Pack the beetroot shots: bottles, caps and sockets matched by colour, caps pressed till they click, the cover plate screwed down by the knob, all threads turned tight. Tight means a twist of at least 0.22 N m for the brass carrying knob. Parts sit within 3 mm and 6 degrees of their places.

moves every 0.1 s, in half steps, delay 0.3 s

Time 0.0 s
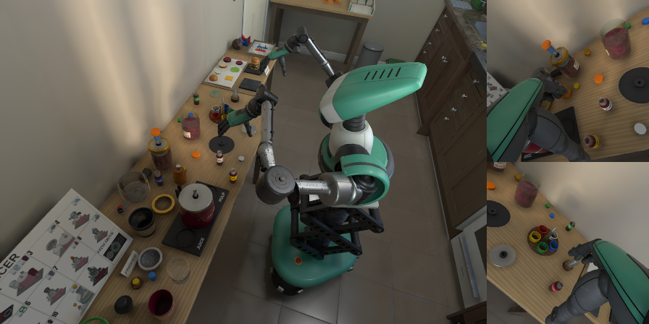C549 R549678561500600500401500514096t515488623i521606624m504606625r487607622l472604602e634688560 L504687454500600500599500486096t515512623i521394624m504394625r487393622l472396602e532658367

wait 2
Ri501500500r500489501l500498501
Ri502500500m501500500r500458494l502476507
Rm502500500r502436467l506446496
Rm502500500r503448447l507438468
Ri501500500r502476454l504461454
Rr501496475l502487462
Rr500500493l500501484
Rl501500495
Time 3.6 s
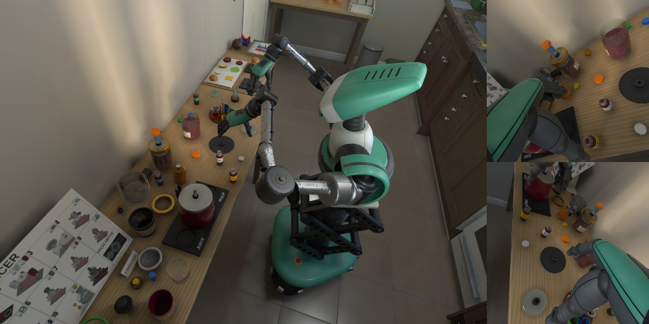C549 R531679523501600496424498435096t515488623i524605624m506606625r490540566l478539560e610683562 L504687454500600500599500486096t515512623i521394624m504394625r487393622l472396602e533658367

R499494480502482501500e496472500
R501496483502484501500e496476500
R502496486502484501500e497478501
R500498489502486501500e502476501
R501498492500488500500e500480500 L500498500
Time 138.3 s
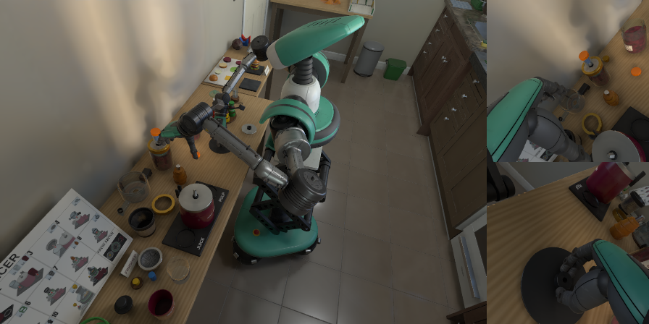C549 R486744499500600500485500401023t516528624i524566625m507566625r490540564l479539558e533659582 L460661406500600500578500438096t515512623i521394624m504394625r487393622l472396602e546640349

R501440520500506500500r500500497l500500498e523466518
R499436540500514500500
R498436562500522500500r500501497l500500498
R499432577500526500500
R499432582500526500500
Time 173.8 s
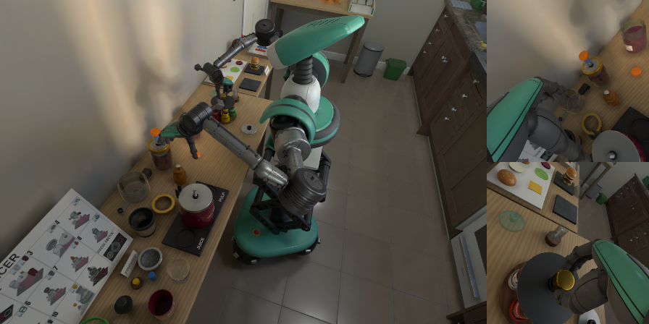C549 R485713558500600500556500583032t516523624i524571625m506570625r490543556l478542551e535639582 L460661406500600500578500438096t515512623i521394624m504394625r487393622l472396602e546640349

Rm500502500r500497504
Rr500498507l501498506
R502500501500470500500t499494500i500505500m500505500l500499503
R502500501498428499500m500505500r500499503l500500503
R503500499497400501500r500500502l500500502e547480528
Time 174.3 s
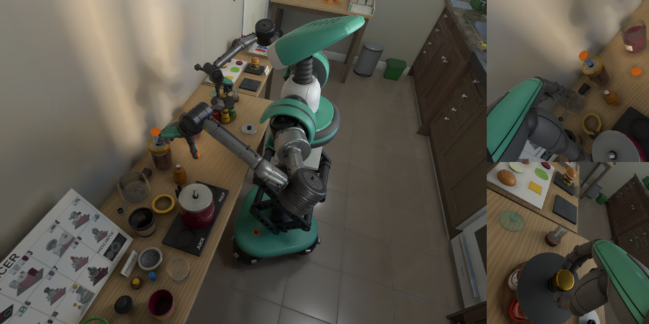C549 R485713558500600500556500583039t516520624i524574625m506574625r490541559l478541553e535639582 L460661406500600500578500438096t515512623i521394624m504394625r487393622l472396602e546640349

R504500500499392502500r500500502
R504498502499392502500r500500502
R502500501500392500500r500500502l501500501
R501500498500392500500
R501500498497392501500e615546545
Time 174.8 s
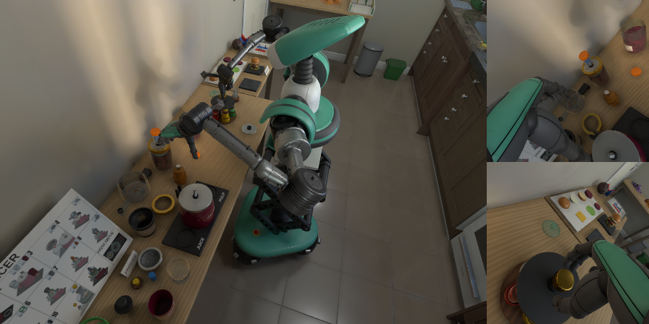C549 R485713558500600500488500599050t515514624i524579625m506579625r490540565l478540558e544636587 L460661405500600500578500438096t515512623i521394624m504394625r487393622l472396602e546640349

R500498500497392501500l500499501
R500498504499392502500
R500498504498396504500
R498500504497404503500
R498500504497410501500
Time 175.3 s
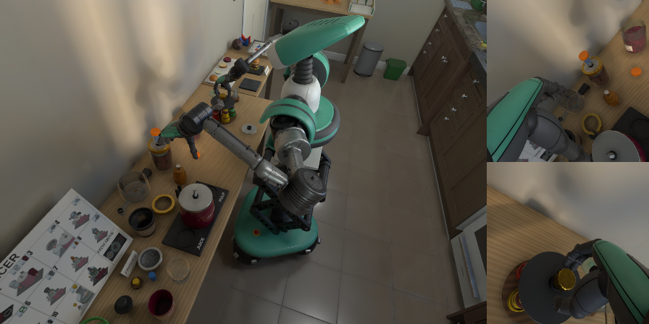C549 R485713558501600500411501546050t515514624i524579625m506579625r490540566l479539559e570643598 L460661406500600500578500438096t515512623i521394624m504394625r487393622l472396602e546640349

R497498503497416501500
R496498505497418501500
R496500505497416501500
R498500504499410502500
R497500501500402500500e442508498
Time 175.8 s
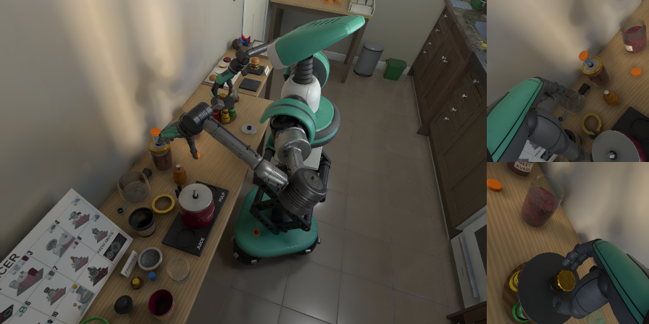C549 R485713559500600501406501466050t515514624i524579625m506579625r490540566l479539560e584649599 L460661405500600500578500438096t515512623i521394624m504394625r487393622l472396602e546640349

R498500499500396500500
R496500498498392499500
R496498498497390501500e406498481
R499500497500390500500
R501500498500392500500e402496466
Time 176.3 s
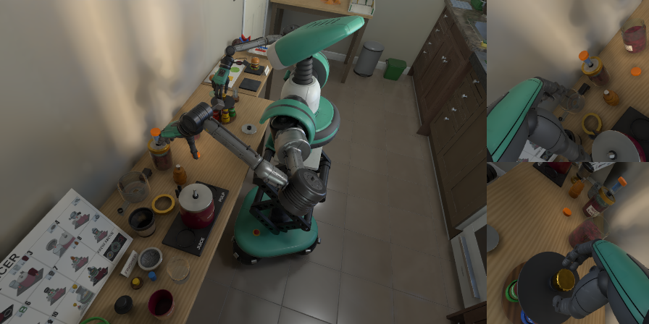C549 R485713559500600500474501404050t515514624i524579625m506579625r490540566l479539560e568650598 L460661406500600500578500438096t515512623i521394624m504394625r487393622l472396602e546640349

R500500500500392500500
R500500500500390500500e416490457
R500502500502390501500
R500500500502392501500t500505500i500496500m500496500e437486459
R500502500503392499500t501504500i500498500m500499500
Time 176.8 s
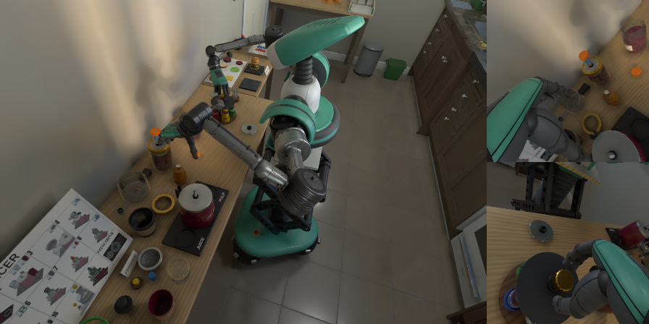C549 R484713559499600499557499418050t515514624i524579625m506579625r490540566l479539560e549650592 L460661405500600500578500438096t515512623i521394624m504394625r487393622l472396602e546640349

R499498502504390502500t500501500i500499500e463482470
R502498501504390502500t500501500i500499500m500499500
R502498501502406501500t500508499i499495499m500495499r500500498l500500499
R502500501503448499500t500502500i500498500m500497500r499500500l501500500
R499498502502482501500t500505500i500497500m500498500r500500499
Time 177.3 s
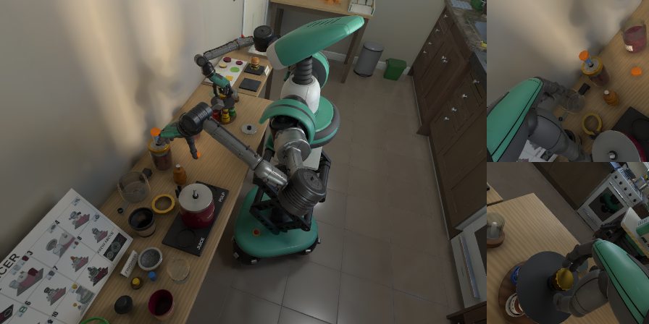C549 R484713558500600499600500501045t515517624i524577625m506578625r490540566l479539560e534647583 L460661406500600500578500438096t515512623i521394624m504394625r487393622l472396602e546640349

Rt500497501i500501501m500501501r500500501l500500501
Rt500502501i500497501m500497501
Rt500503500i500496500m500491500
Ri500494500m500490500
Rt500505500i500493500m500495500
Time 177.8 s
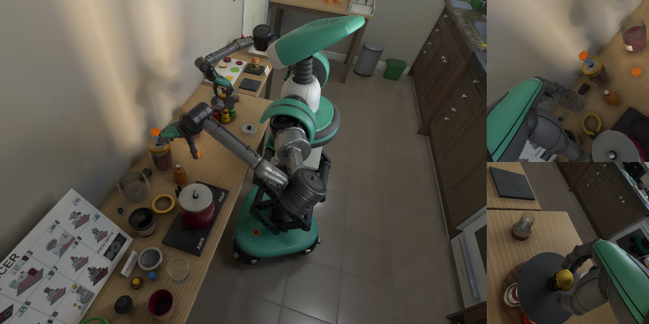C549 R484713558500600500594500534038t515521624i524574625m506575625r490540566l479539560e533645581 L460661406500600500578500438096t515512623i521394624m504394625r487393622l472396602e546640349

Ri500499500m500501500
Rt500505499i500497499m500496498l501500499
Rt501512497i499494498m500492497r500500497l501500497
Rt501512497i499492498m500491497
R500502500500506500500t501513497i499491498m500490497r500500497e497494497
R500508500500518500500r500500497l501500497
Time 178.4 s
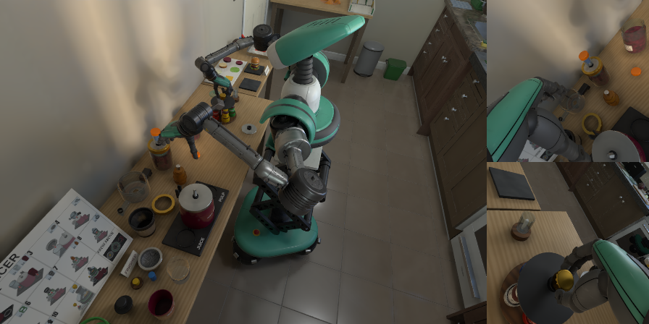C549 R484713558500600500594500534029t515525624i524570626m506569626r490540566l479539559e533645581 L460661406500600500578500438096t515512623i521394624m504394625r487393622l472396602e546640349

R500510500500540500500t501514497r500500497
R498510499500576500500t502516496i498491498m499490497r500500497
R497510501500602500500t502518495i498490497m499489496r500500497l500500498e517522518
R499510502500614500500t502519494i498489497l500500498e532512526
R499510502500616500500r500501497e546510534
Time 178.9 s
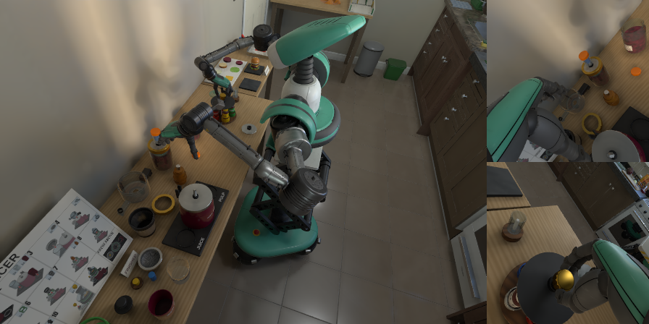C549 R485713558500600500599500514028t515525624i524568625m507568625r490540561l479539555e533645581 L460661405500600500578500438096t515512623i521394624m504394625r487393622l472396602e546640349

R499510502500616500500t502519495l500501498e561508540
R499510502498616499500e571514544
R499508502498616499500e583510545
R499508502500616500500t501519495m500490497r499501499l500501499e595504541
R501508503500616500500e602502535
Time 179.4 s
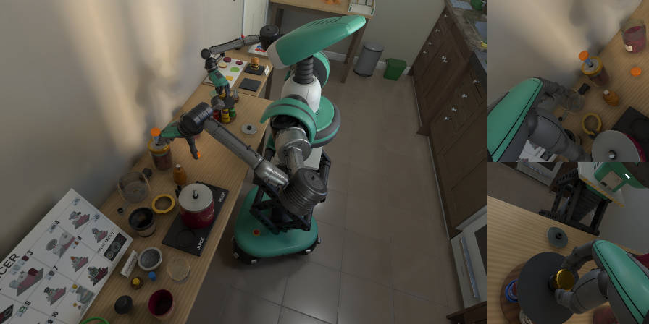C549 R484713559500600501566501424027t516525624i524568625m506567625r491541557l479540552e542648588 L460661405500600500578500438096t515512623i521394624m504394625r487393622l472396602e546640349

R501508503500616500500e605502528
R501510503500616500500r500502499l500501500e604504521
R502508501499612502500e594506513
R502508501499602502500e579508507
R502508501497592501500e559508503
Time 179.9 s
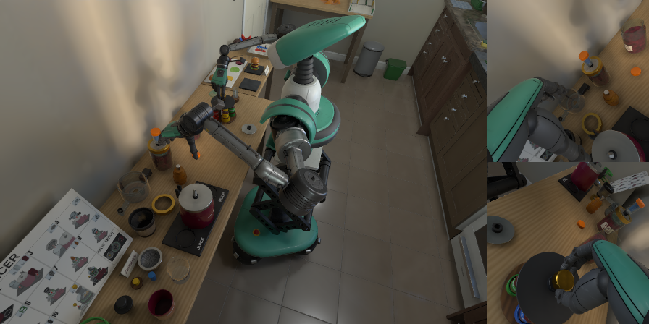C549 R485713559500600501470501405027t515525624i524568625m507567625r490541556l478541551e565649598 L460661405500600500578500438096t515512623i521394624m504394625r487393622l472396602e546640349

R503508499498588499500e539504501
R503508499500584500500e525510497
R503508497501584498500e509514499
R503508499501586498500t505520495i499491498
R503510497501594498500
